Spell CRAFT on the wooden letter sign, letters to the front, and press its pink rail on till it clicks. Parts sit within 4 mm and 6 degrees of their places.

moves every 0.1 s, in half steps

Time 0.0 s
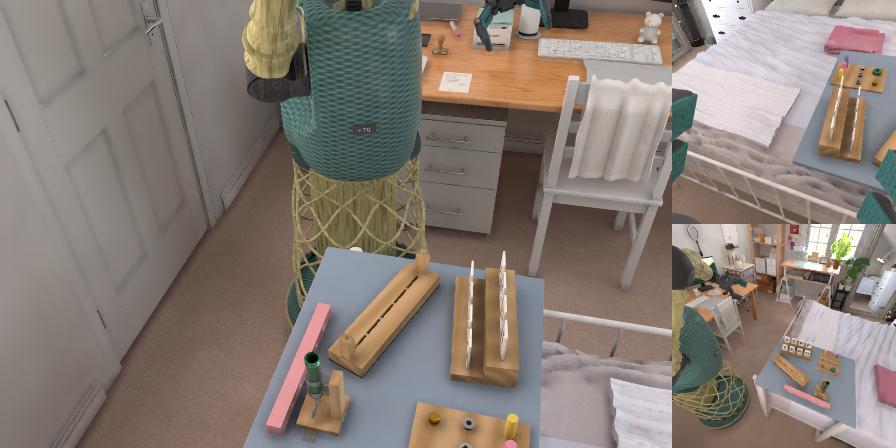C540 R590640559518549415406535500112e477572557

hold
R490504489502502498500
R476512471503508495500
R459522449507512495500
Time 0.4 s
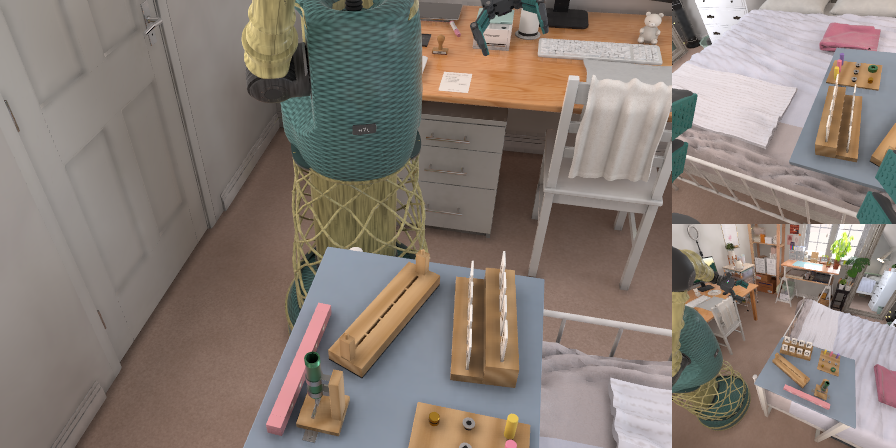C540 R588641556517550415407537503112e475572556

R447530435509516493500
R439534426511520490500
R435536422511522490500
R433536422511522490500
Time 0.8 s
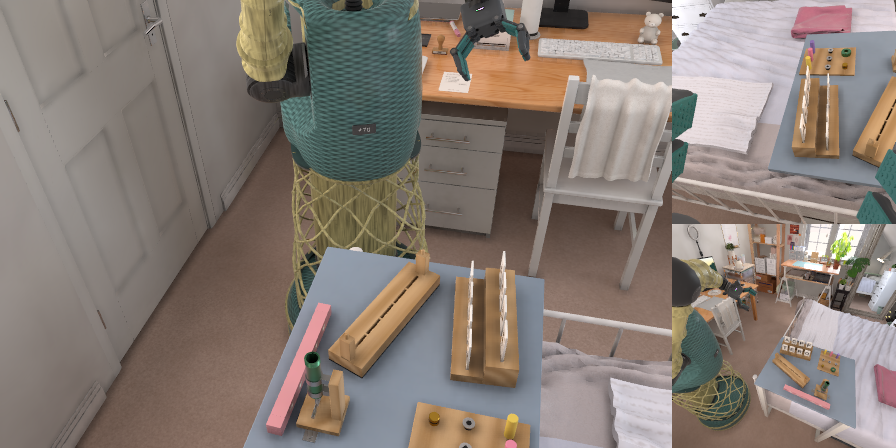C540 R573649539508556418412542521112e464576546

R435536422511520490500e438530448
R435536422513520492500
R434536420513522492500
R435536422511522490500
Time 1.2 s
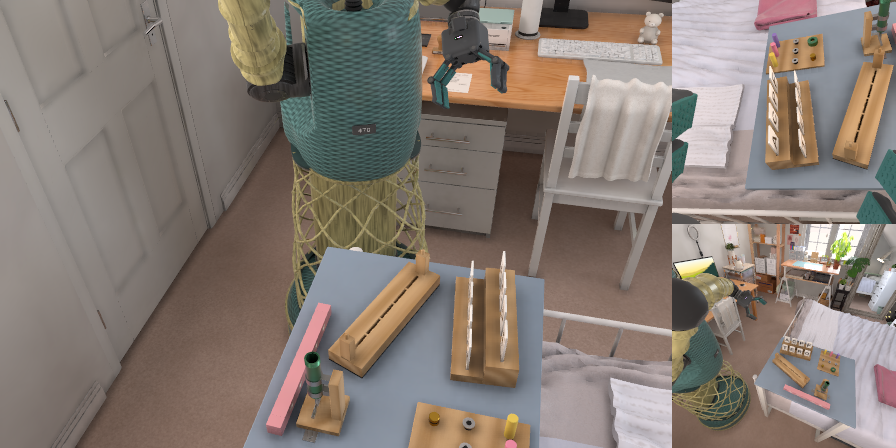C540 R561656524501562422418545536112e451583536

R435536424511520490500
R435536424511520490500
R435536422511522490500e436542462
R437536424511522490500e437544464
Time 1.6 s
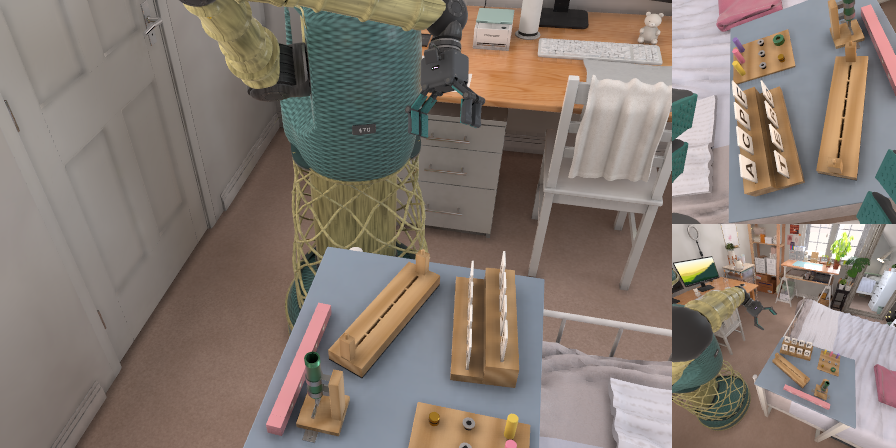C540 R547664507494569428429548551112e436591528

R439534426509520493500e439542470
R449528438507516493500
R461520455507512495500
R478512475504508497500
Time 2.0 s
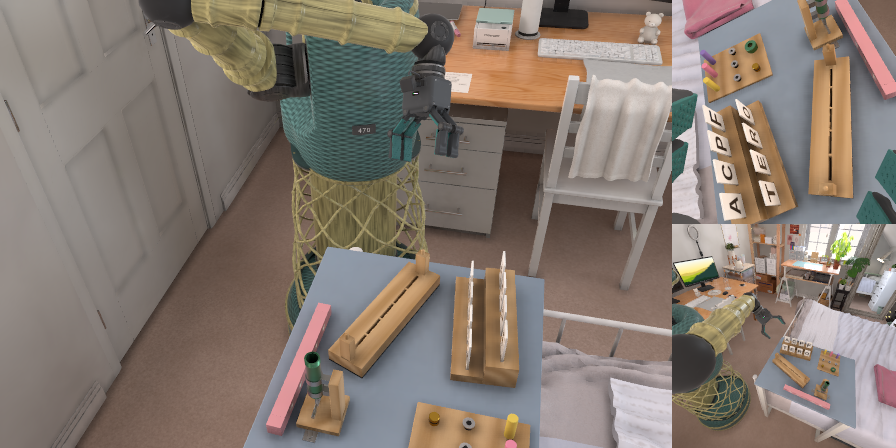C540 R535670492489574434439547563112e425599522

R492504489
R500500498
R500500502500500500500
hold
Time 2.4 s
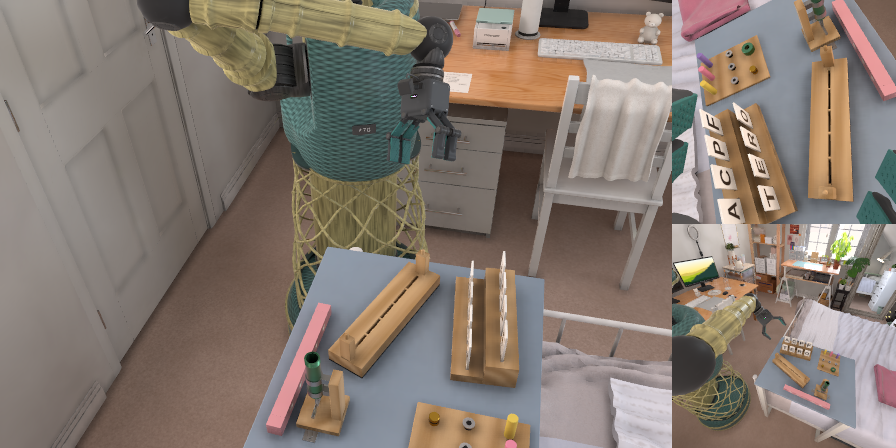C540 R534671492489574434440548564112e424599522

hold
R517510490501496504460
R533522477501492508460
R549538463504486512460
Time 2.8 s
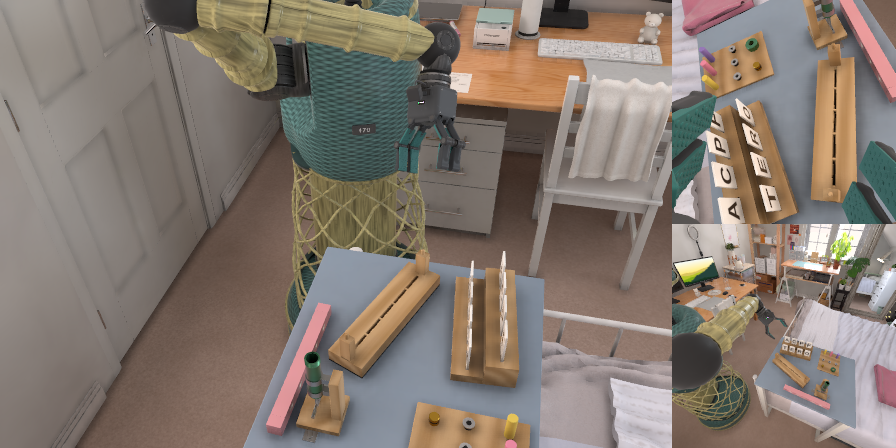C540 R539674489489574434435545562084e428600520

R559544458504480516460
R558546456505476520471
R559544458505474522500
R557542460503472522500
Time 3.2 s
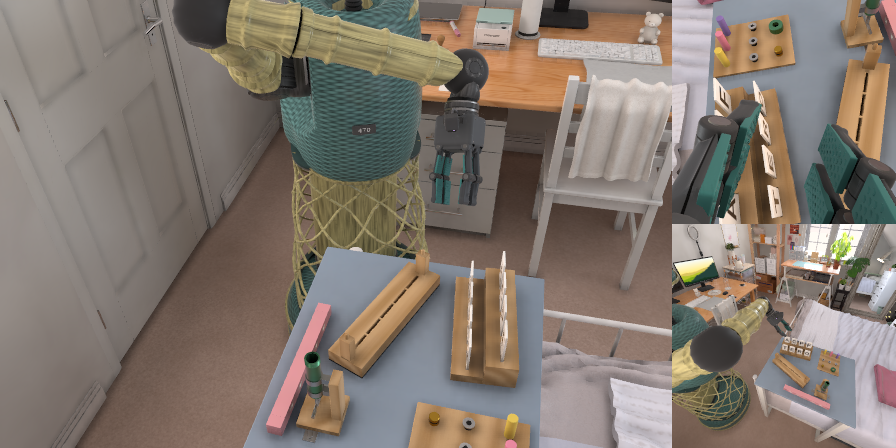C540 R551684479489575435420531551044e441605514

R555542460503472522500
R553540460505472522500
R553540460505472522500
R557544458505472522500
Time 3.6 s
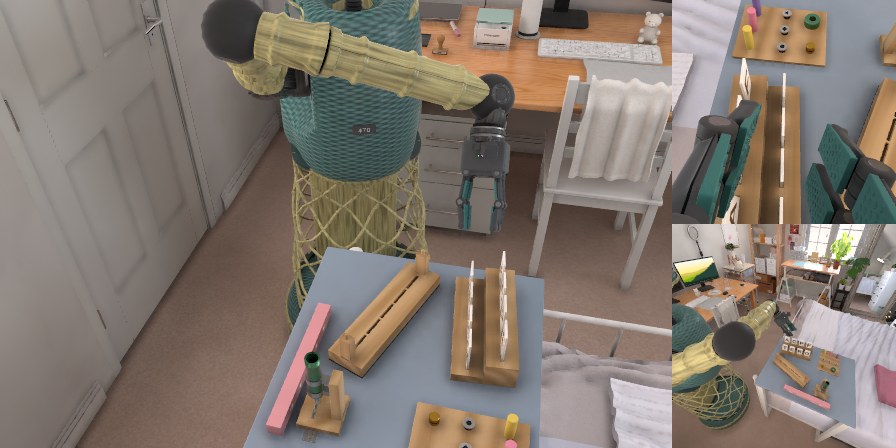C540 R563693470489576436407515534044e453611510

R559548458503474522500
R555556460503476520500
R548562465502480516500
R531554478501486510500
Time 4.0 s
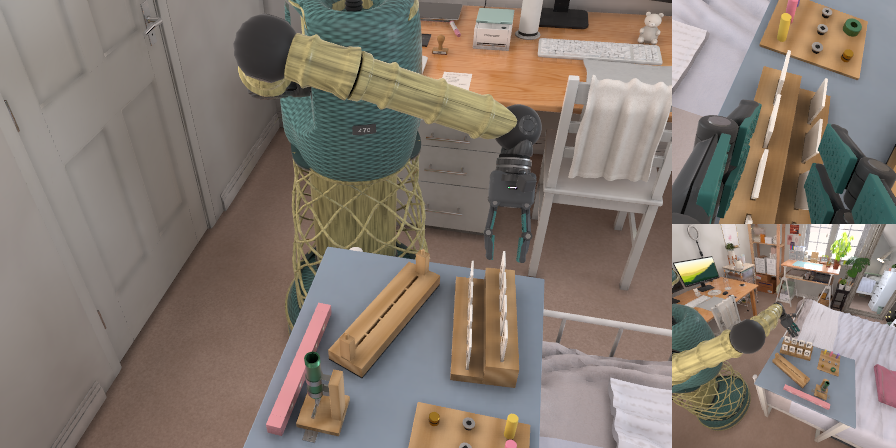C540 R574705462488576437402501520044e466618506

R515544490501492504500
R506522497
R500506500
R500500500500500500500
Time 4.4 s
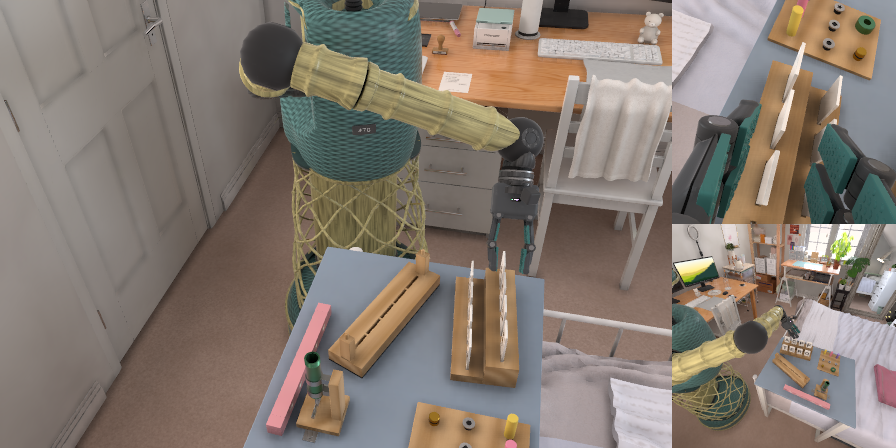C540 R575709461489576436401500517044e469621504

hold
R500502500
R498514500e499512492
R498528502
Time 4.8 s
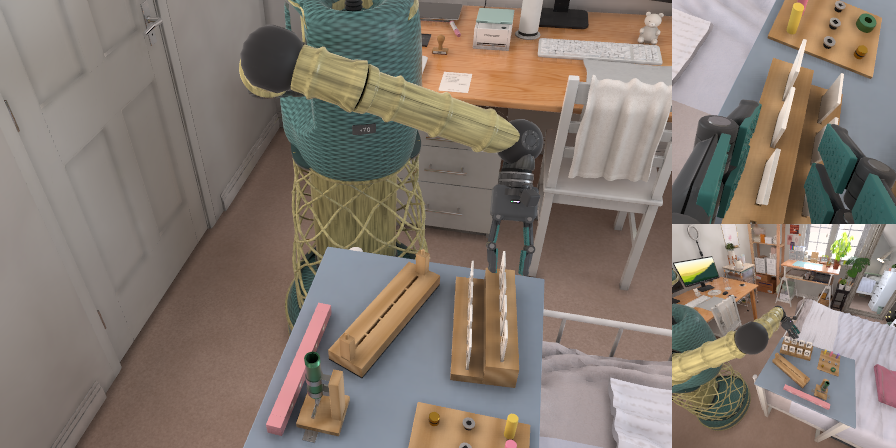C540 R575711462489576436402500517044e469622504

R500542500
R500548500
R500542502
R500530502
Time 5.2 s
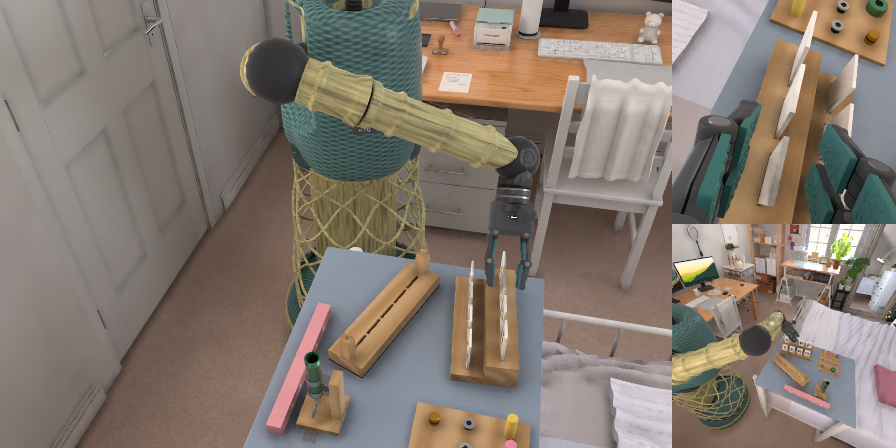C540 R575720461489576436402500517044e471627502

R500516502
hold
hold
hold
R500500500500500500460
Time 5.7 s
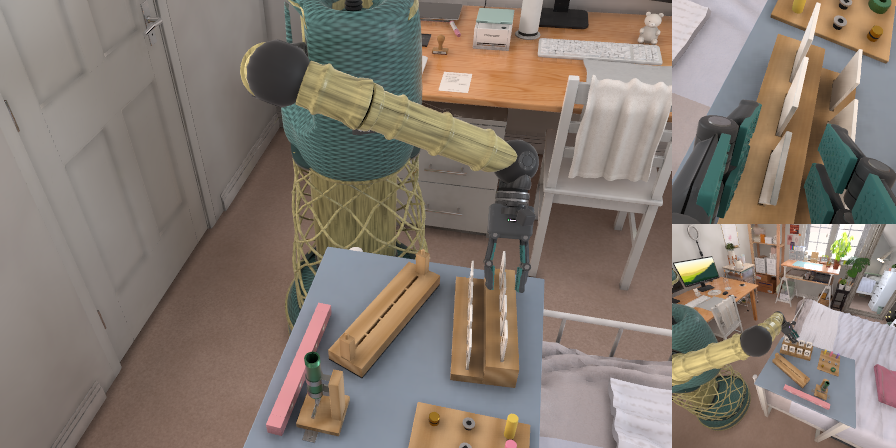C540 R575722462489576436402500517044e471628501

R500500500500500500460
R500500500500500500460
R500500500500500500475
hold
hold
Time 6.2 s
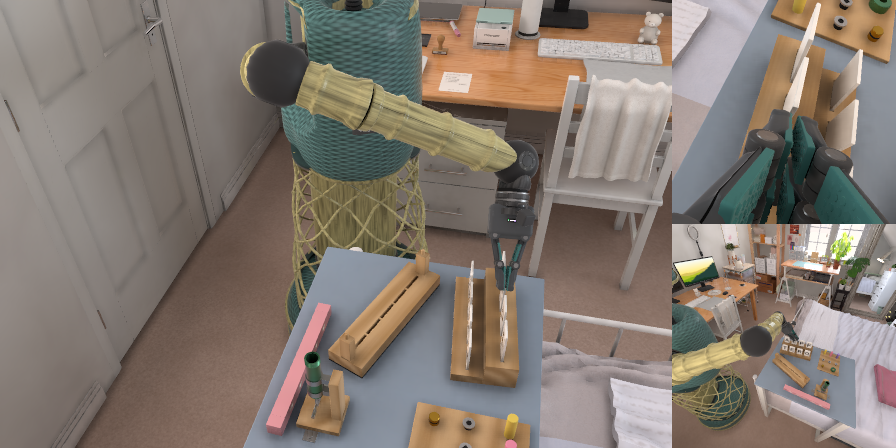C540 R575722461489576436401500517004e471628501

R500486500
R500462500
R489438508500504500500
R468422517500514500500
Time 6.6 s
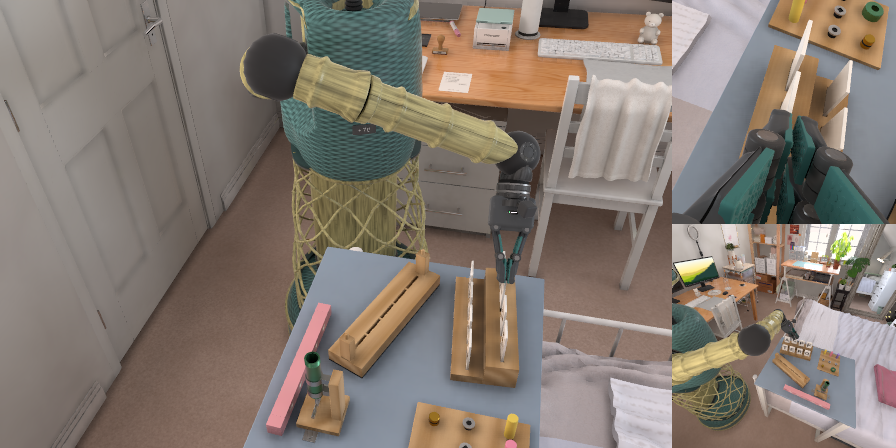C540 R574717462489576436402500518004e469624503

R442432530500522500500
R419456540500530502500
R404480548500534502500
R398494550500536502500
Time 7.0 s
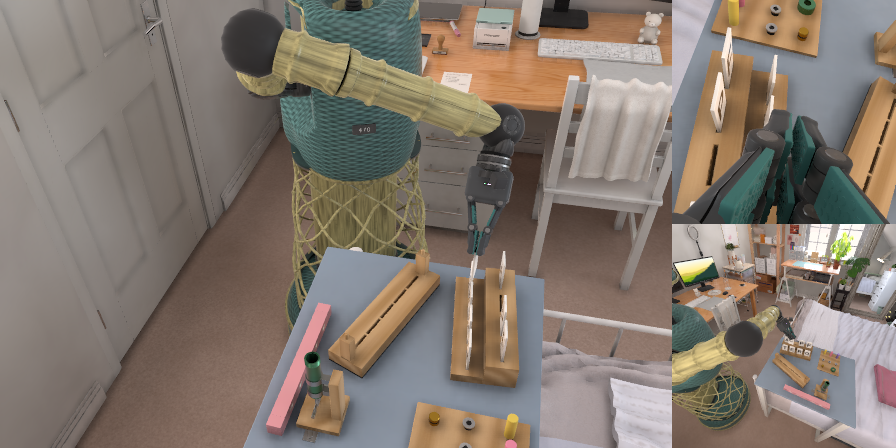C540 R558704470477576440407501537004e460615507

R398506550500534502500
R400518552502532502500
R414538548502526502500e459506496
R435562539500516502500
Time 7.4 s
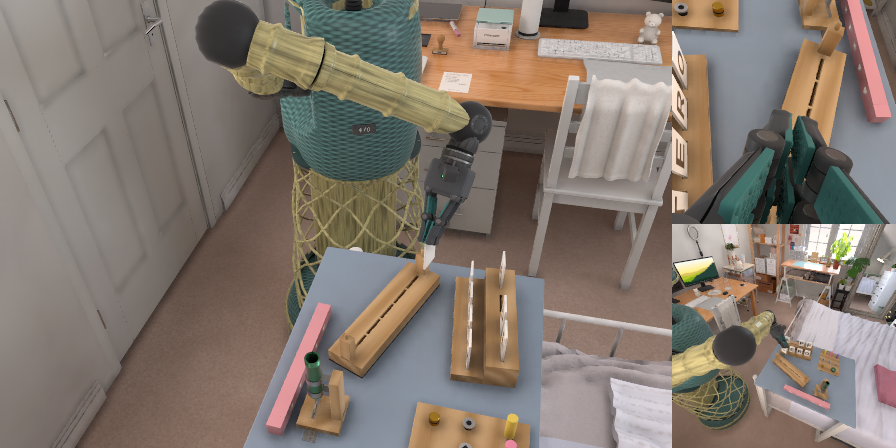C540 R538708481464576446417501556004e449613508

R459574528500508502500
R480566515
R493542507502502500500
R498518502
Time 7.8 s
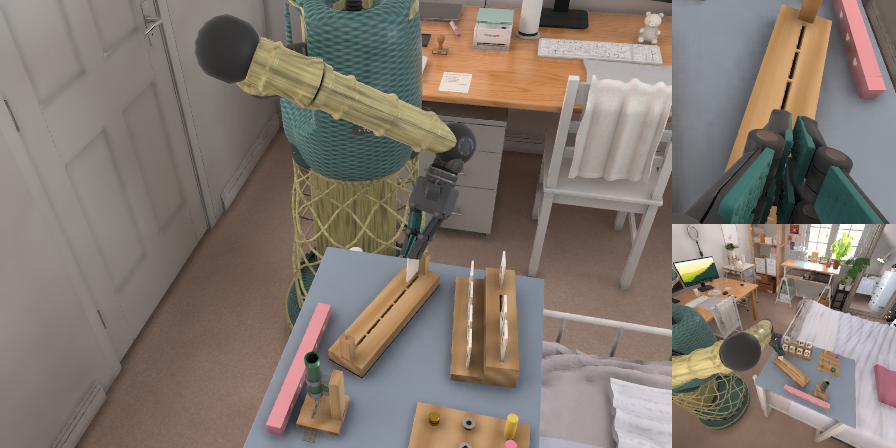C540 R532721484462576448419500559004e450618505

R500504500
hold
hold
R502506500
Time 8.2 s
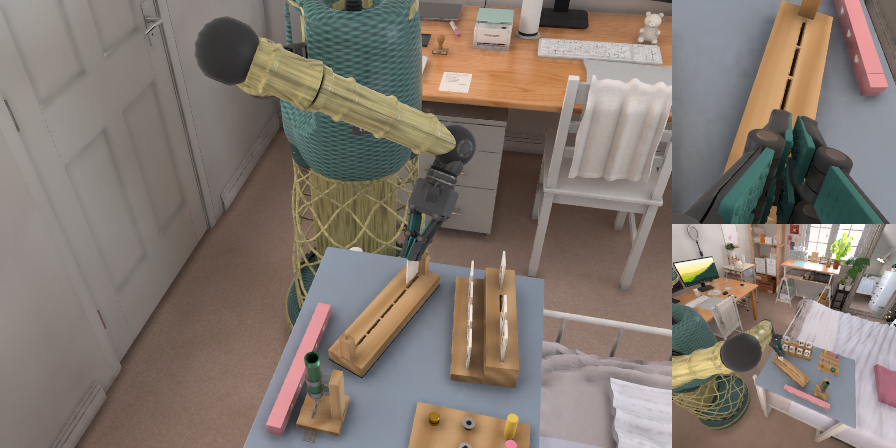C540 R532722484462576448419500559004e449618505

R502510500
R502512500
R500510500
R500508502
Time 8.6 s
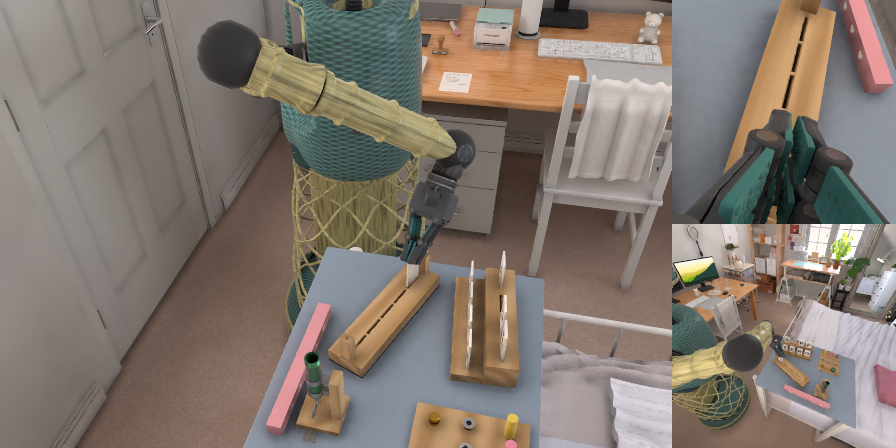C540 R532724484462576448419500559004e450619504

R500510502
R502514500
R500518500
R500518500
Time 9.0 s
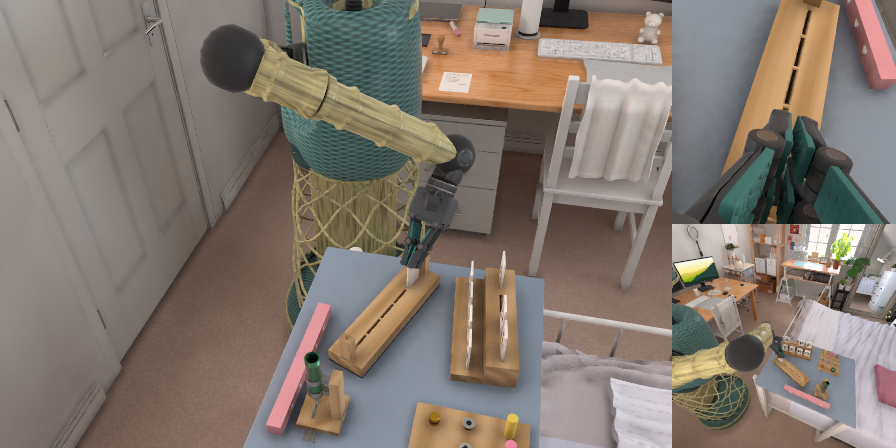C540 R532728484462576448419500559004e451621503

R500516502
R500510502
R500504500
R500500500500498500500
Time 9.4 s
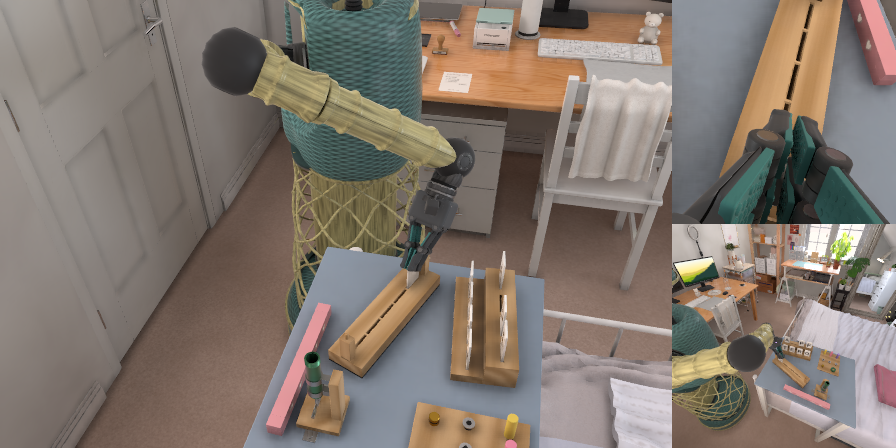C540 R532729484462576448419500559004e452622502

hold
R500500500500500500538
hold
hold
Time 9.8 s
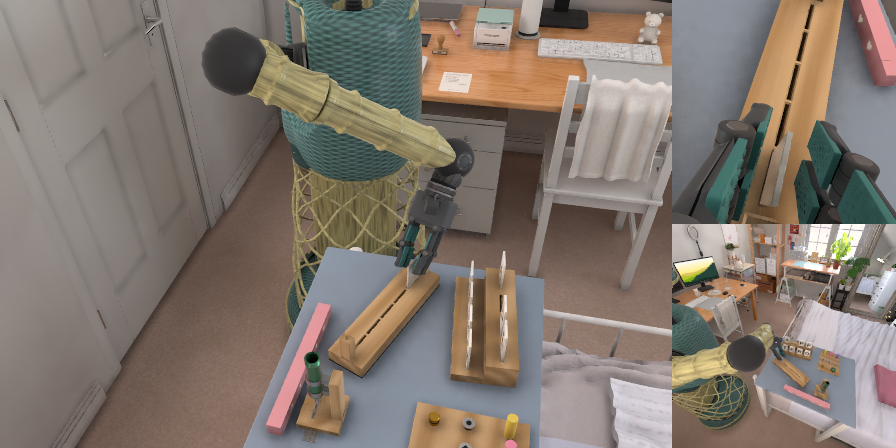C540 R532729484462576448419500559041e452622502

hold
R500498502
R500480500
R502458498
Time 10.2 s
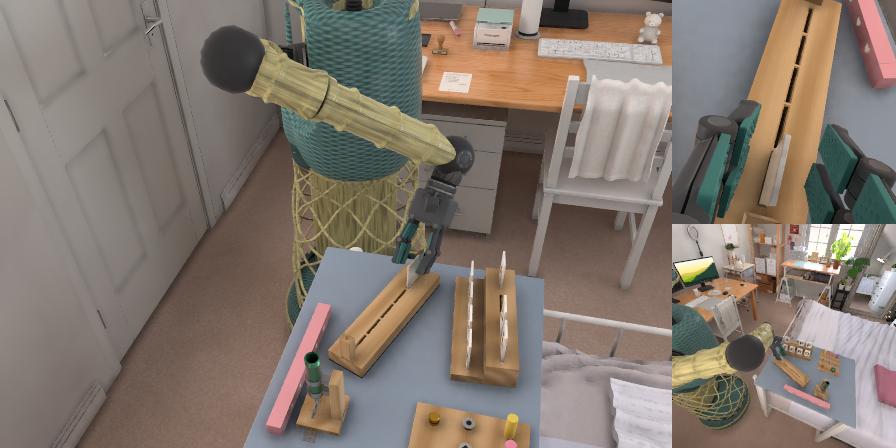C540 R532727484462576448419500558044e452621503

R510438486500492500500e480476515
R524432468500484500500
R541446444500476500500
R554468426500468500500
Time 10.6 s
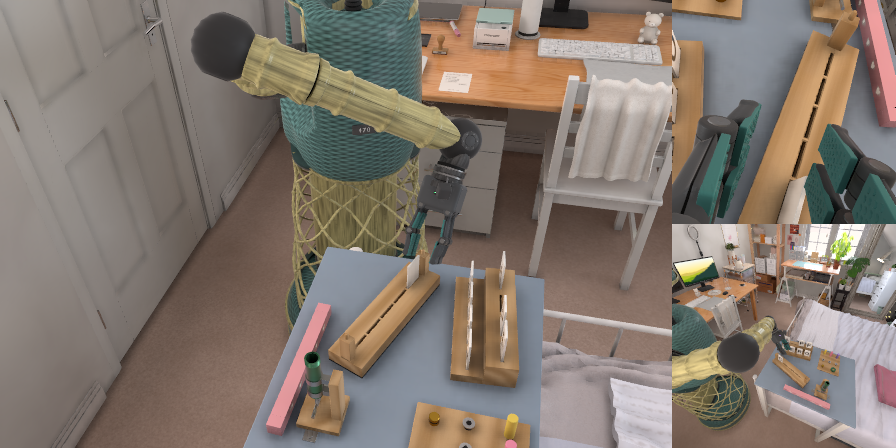C540 R539715476469576443412500547044e448617506

R561486417500464500500
R561498415498464500500
R559502417498468498500
R556502422498472498500
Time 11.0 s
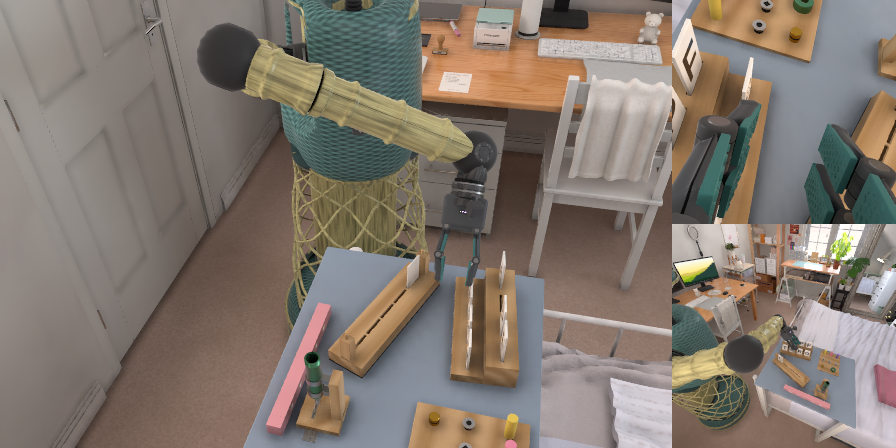C540 R551714457484576438403499525044e450620503

R546502435498480498500
R534504455500488498500
R521502475
hold
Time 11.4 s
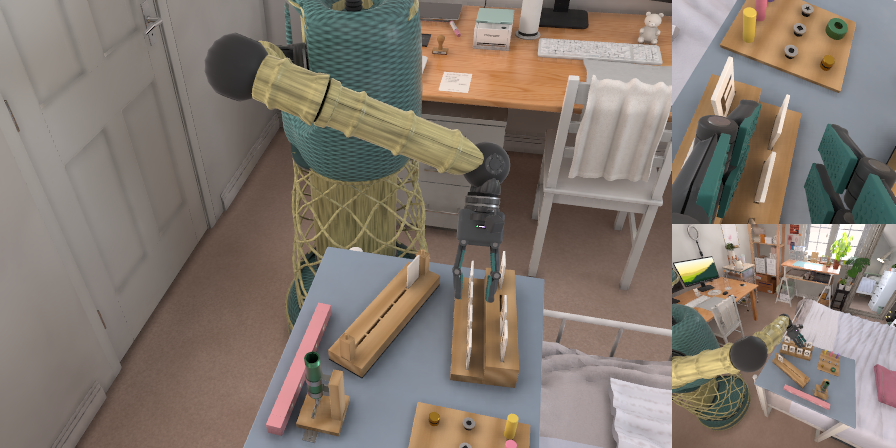C540 R557714449489577437402500518044e453624501

hold
R500500500498500500500
hold
R500516500
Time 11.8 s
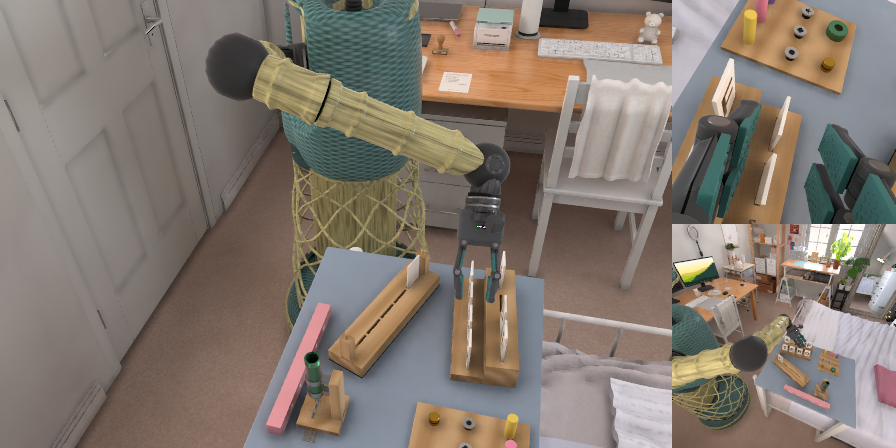C540 R557714449489576436402500517044e454624501

R498534500
R500552500
R500562500
R500558502
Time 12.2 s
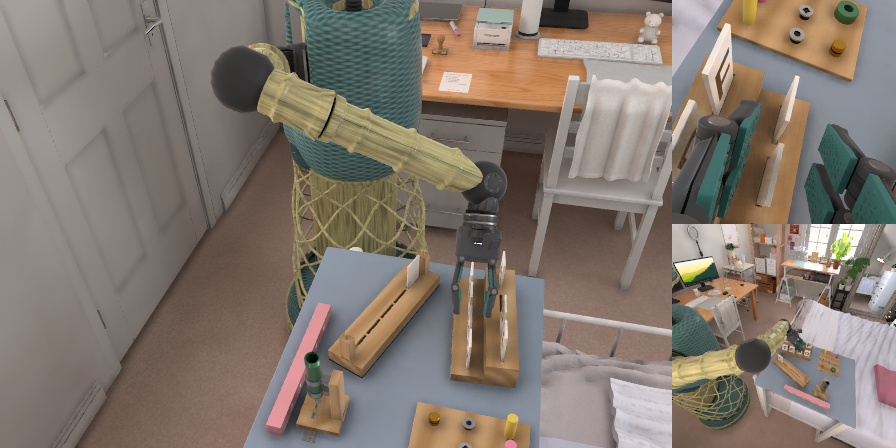C540 R557726449488576436402500518044e455629499

R500544500
R500524500
R500508500
R500500502
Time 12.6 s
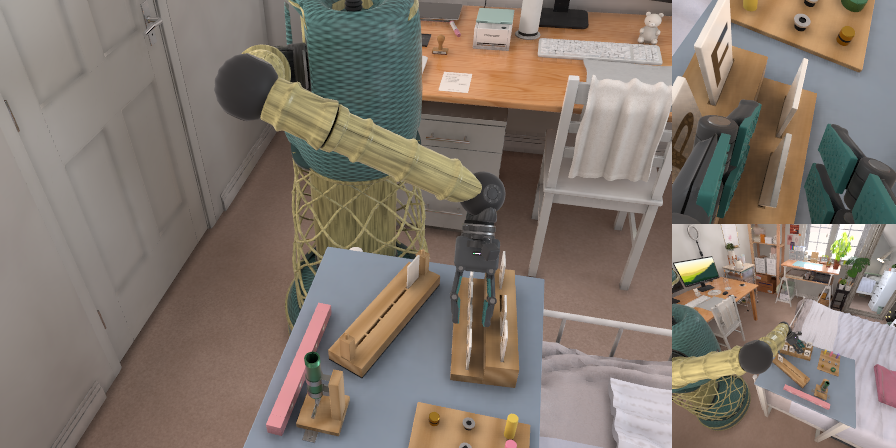C540 R557730449489576436402500518044e457632498

hold
R500500500500498500460
R500500500500498500460
R500500500500500500462
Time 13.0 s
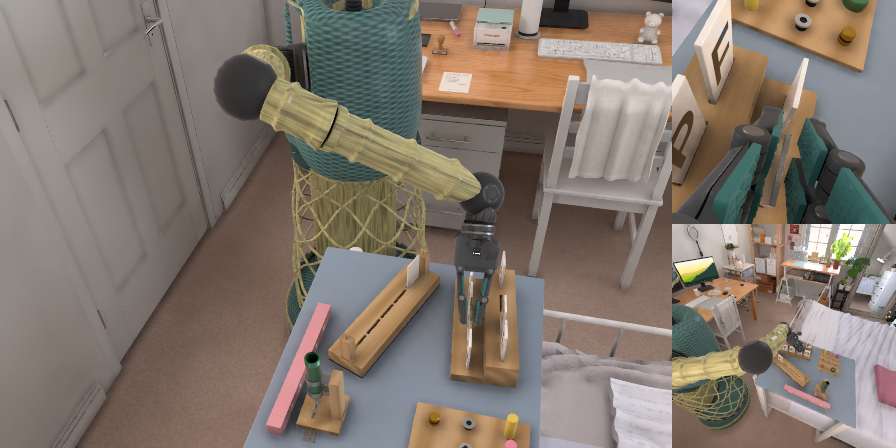C540 R557730449489576436401500517016e456632498

hold
R500498502
R500480502
R500458500
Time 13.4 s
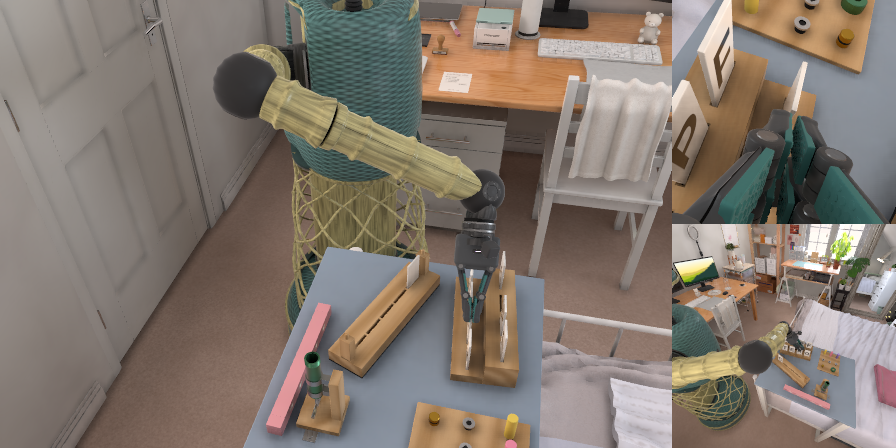C540 R557728449489576436401500517004e456632498

R491434507500508500500
R478420517500516500500
R458424534500524500500
R440438547500532502500
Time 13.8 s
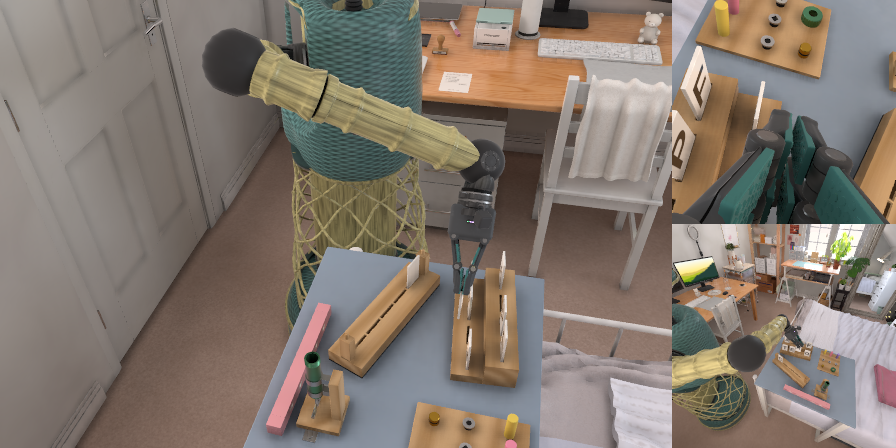C540 R552714453483576437404501527004e452623502

R425456557500536502500
R422472561500536502500e464470517
R418488564500534502500
R420506562502532502500
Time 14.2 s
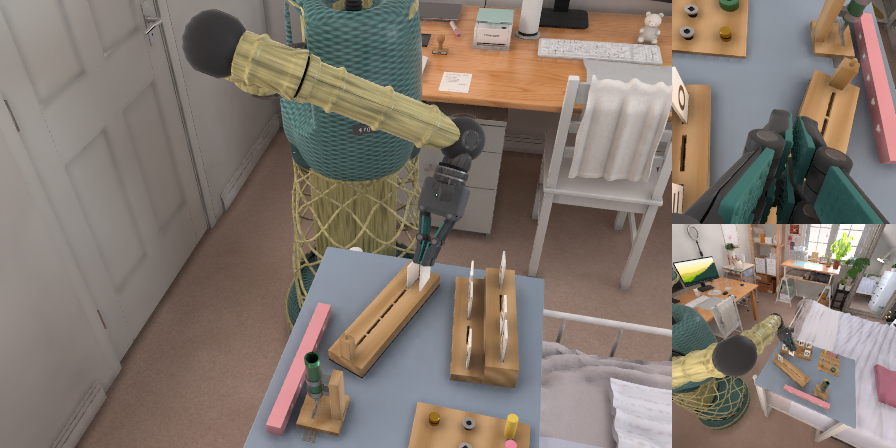C540 R534708467467576444414501552004e444615507

R432534552502522502500
R451562537502512502500
R472568520
R489556508500502500500
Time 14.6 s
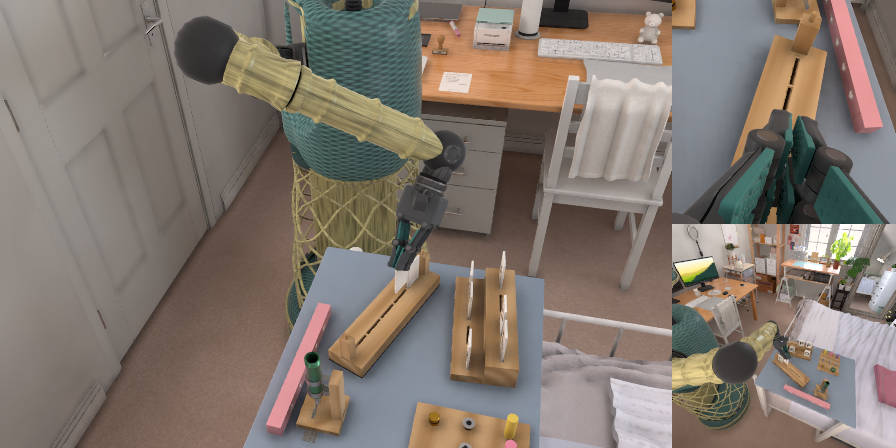C540 R525719474462576447419500558004e440618505

R499532504
hold
hold
hold
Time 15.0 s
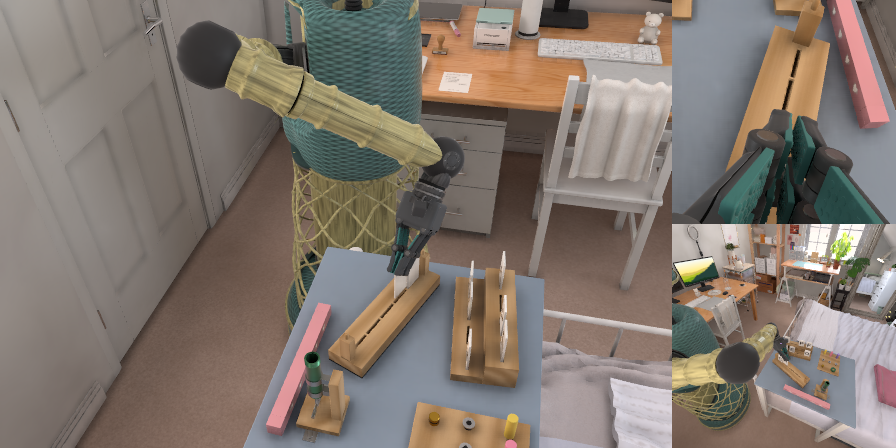C540 R525722474462576447419500559004e441619504

R500508500
R498516500502500500500
R498518500
R500514500
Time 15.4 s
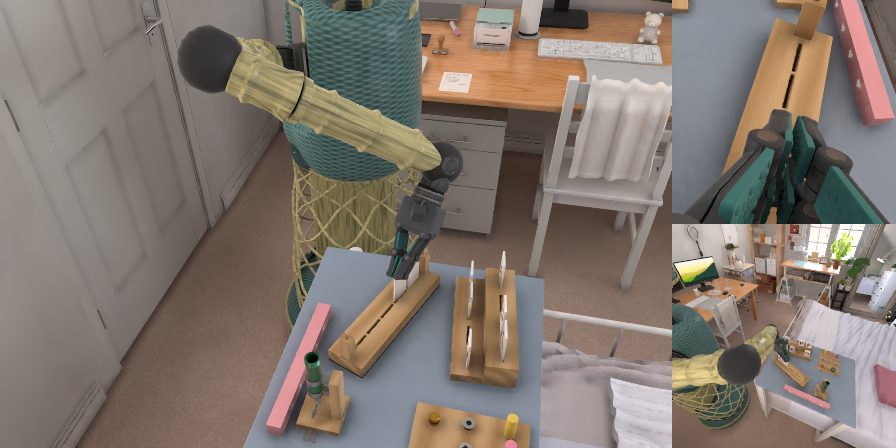C540 R524725474462576448419500559004e441621503

R500514500
R500518502
R500520500
R500516500500500500500
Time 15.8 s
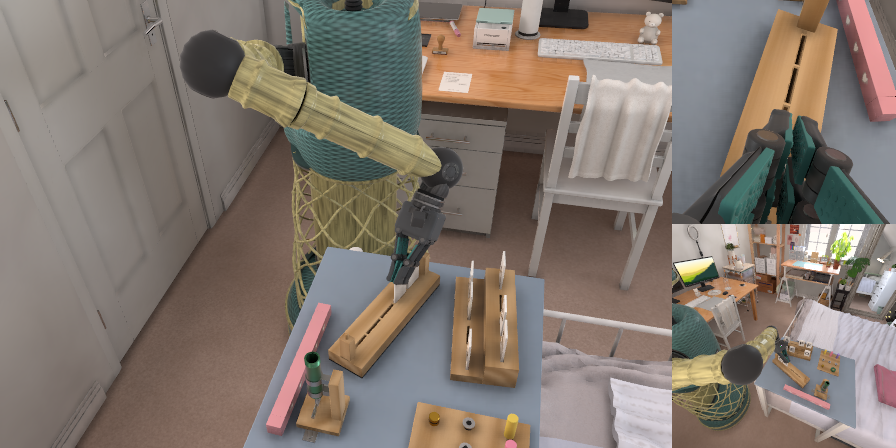C540 R525728474462577448419500559004e443623502

R500508500
hold
R500502500
hold
R500502500500500500538
hold
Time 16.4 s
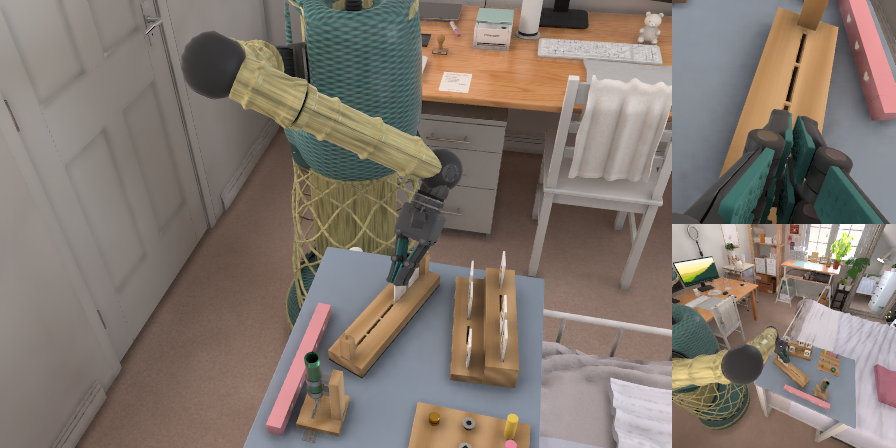C540 R525729474462576448419500559005e443623502

hold
hold
hold
hold
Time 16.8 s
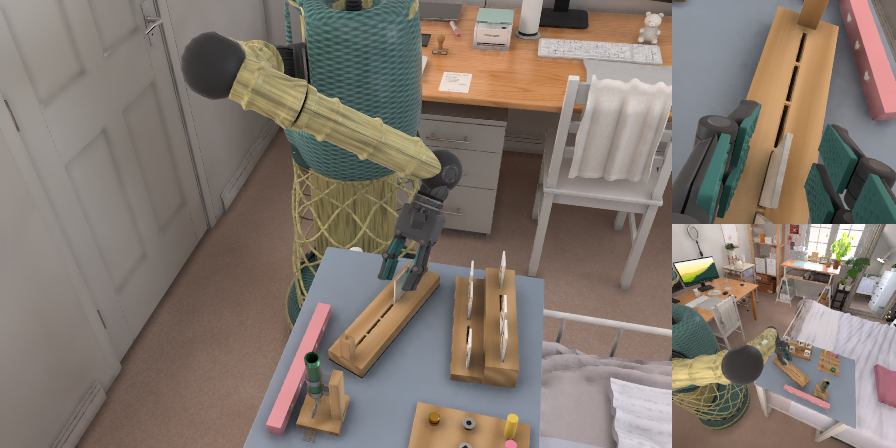C540 R525729474462576448419500559044e443623502

R500496500
R500478500
R504454501
R521436503500494500500e494472517
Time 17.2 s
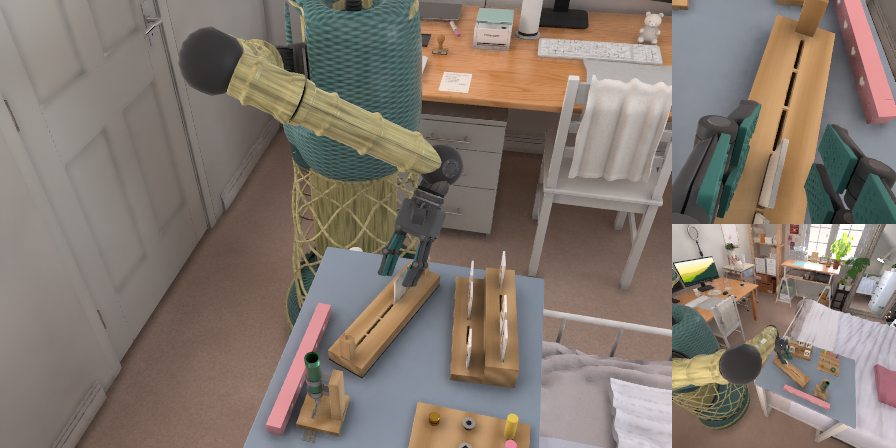C540 R525725474462576448419500559044e442621504

R541430502500486500500e504472518
R569444503500480500500e528478512
R590462506500476500500e551488505
R602478506500472500500e561498500
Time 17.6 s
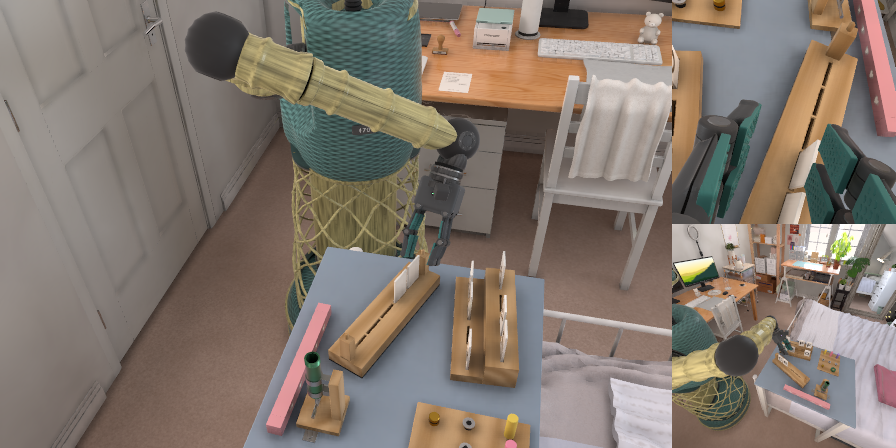C540 R538713475470577443412500547044e447616506

R606486506500470500500
R604492506498470500500
R602492506498472500500
R598494507500476498500
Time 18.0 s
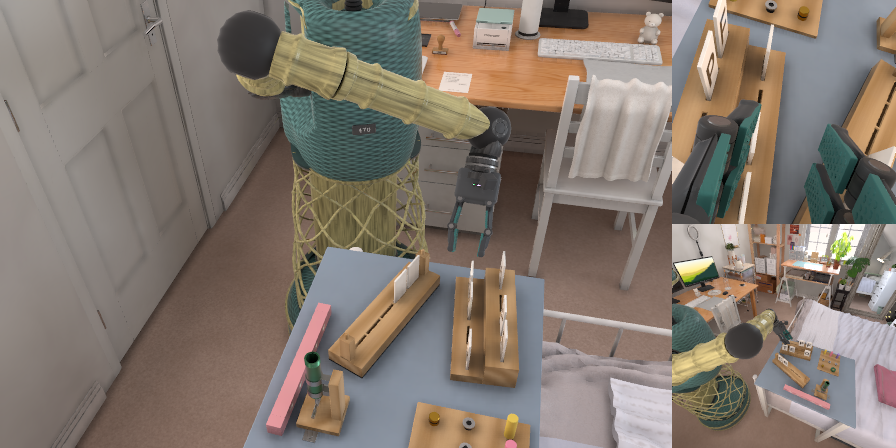C540 R560710476481576438404499528044e461617506

R592494505500480498500
R573496504500486498500
R551496503
R527498502
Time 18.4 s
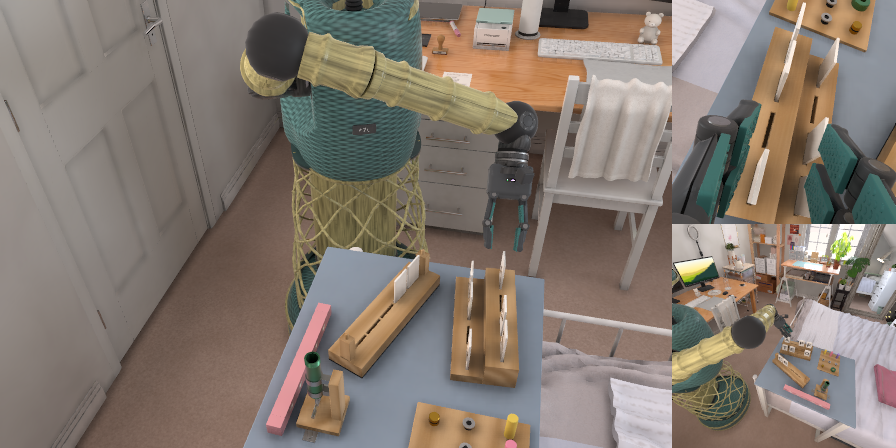C540 R575709477488576437402499518044e472618507

hold
R500500500500498500500
hold
hold
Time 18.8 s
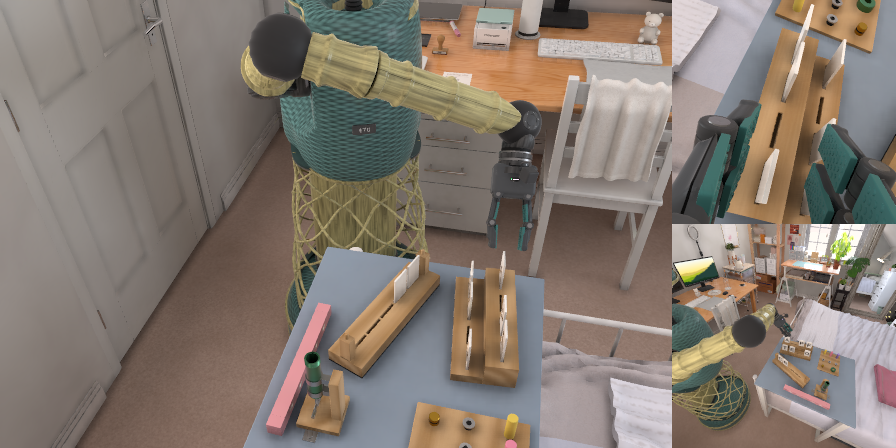C540 R577709477489576437401500517044e473619507

R500514500
R498530498500500498500
R498544498
R500548498
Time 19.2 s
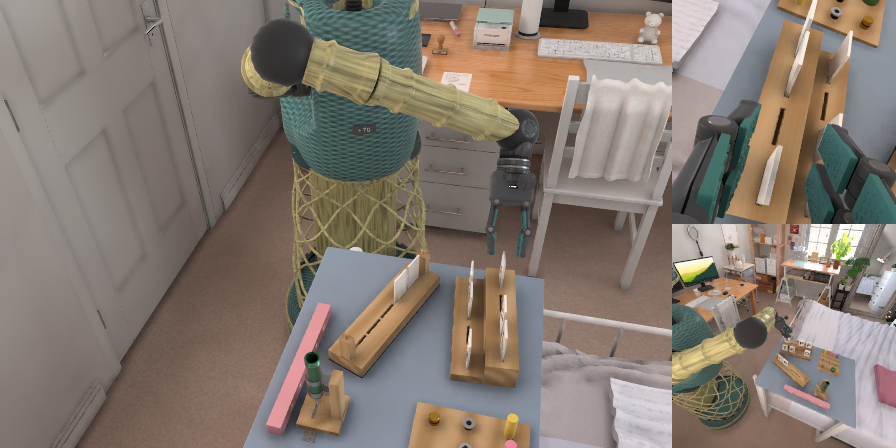C540 R577714477489576436401500517044e474621505

R500544502
R500532502
R500516500
hold
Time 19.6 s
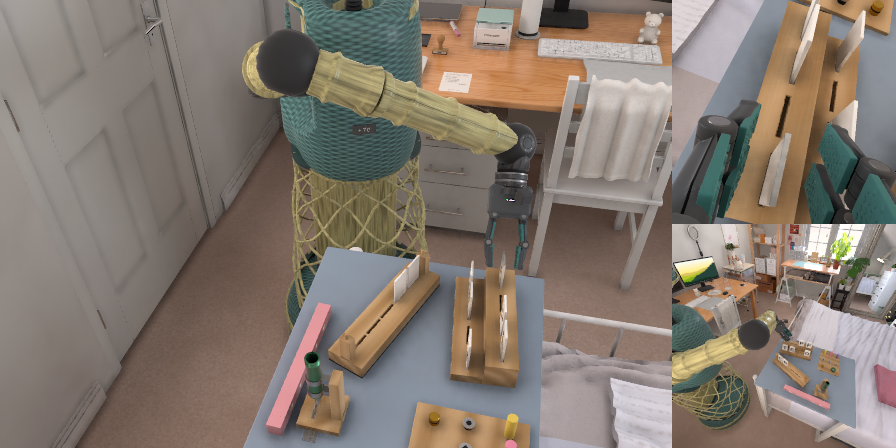C540 R577722477489576436402500517044e476625504

hold
R500500502
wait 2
R500500500500500500460
R500500500500500500460
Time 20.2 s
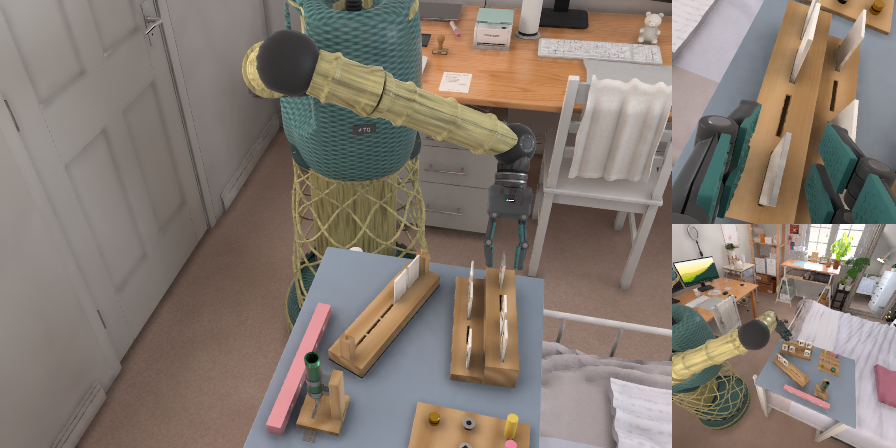C540 R577722477489576436401500517044e476625504

R500500500500500500461
hold
hold
hold
R500488500
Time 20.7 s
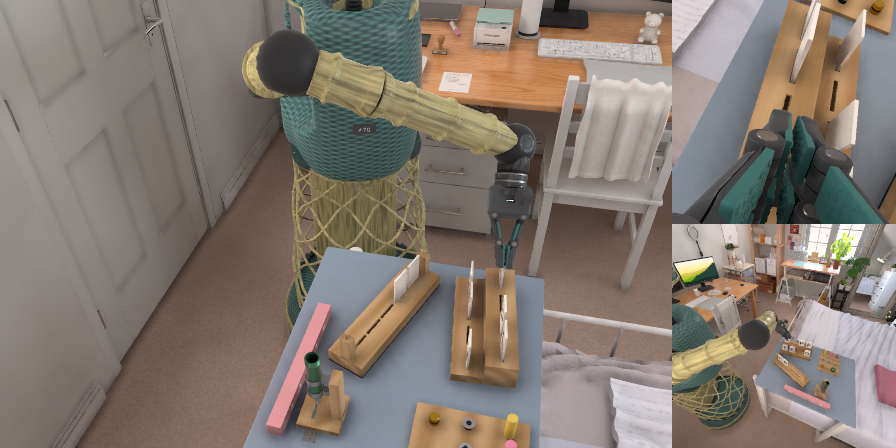C540 R577722477489576436401500517004e475625504

R500466500
R492444499500502500500
R475428493500508500500
R451432485500514500500
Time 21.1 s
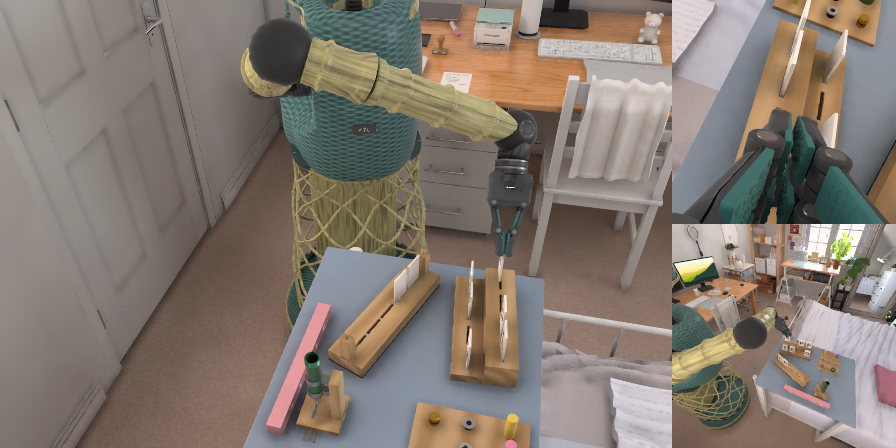C540 R575711476488576437402501519004e471619506

R426452474500518500500
R411474470500520502500e431488499
R405488469500524502500
R403496467500526502500
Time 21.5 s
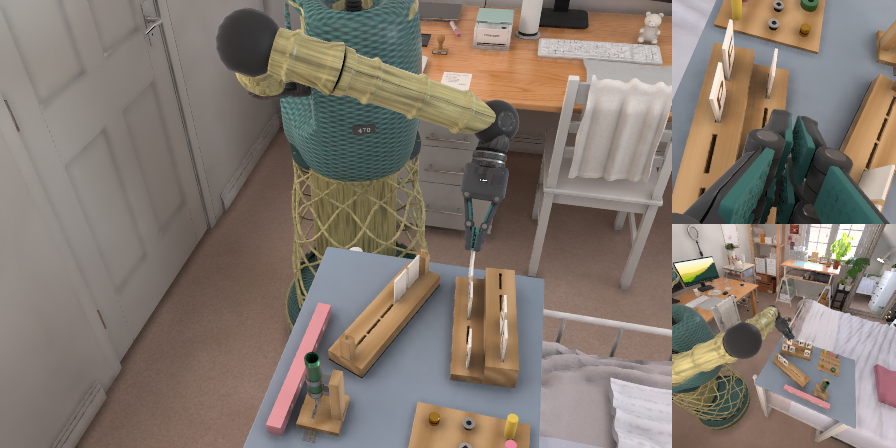C540 R557704470479577439406501534004e457615507

R403500469500526502500
R401502469500524500500
R401504469500524500500
R404512475500522502500
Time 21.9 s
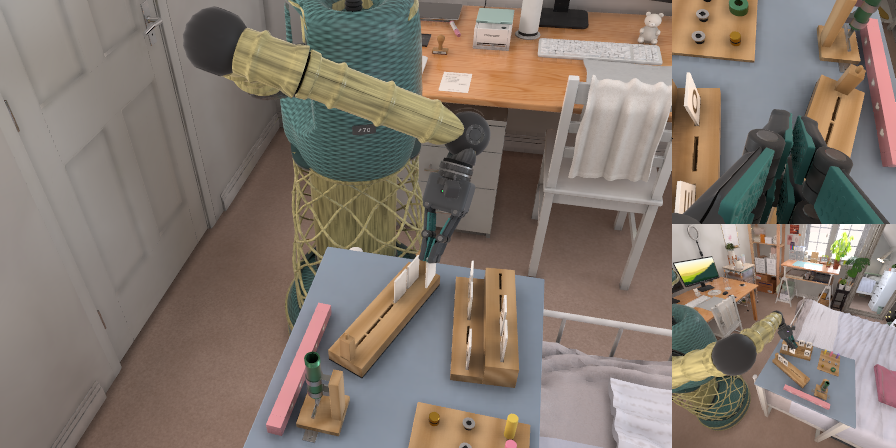C540 R536704463468577444413501550004e443615507

R407524485500518502500
R421542497500514502500e449520493
R443562512500508500500
R470568514
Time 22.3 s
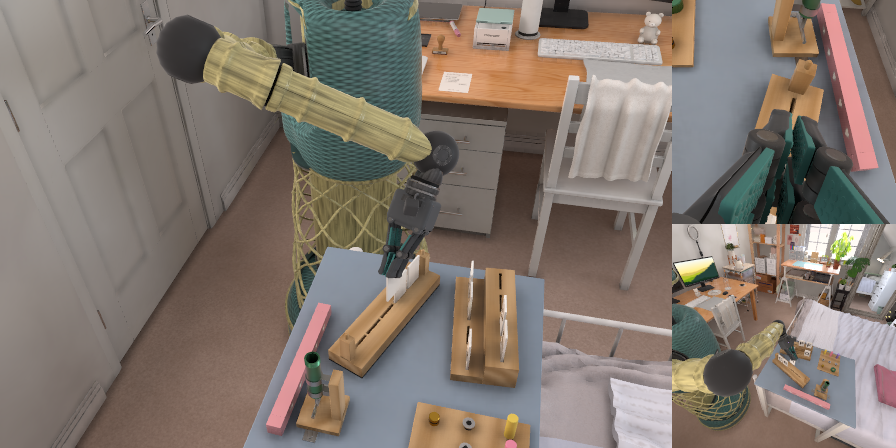C540 R520711462463577448419500558004e432618506

R489558512
R499536506
R498516502
hold
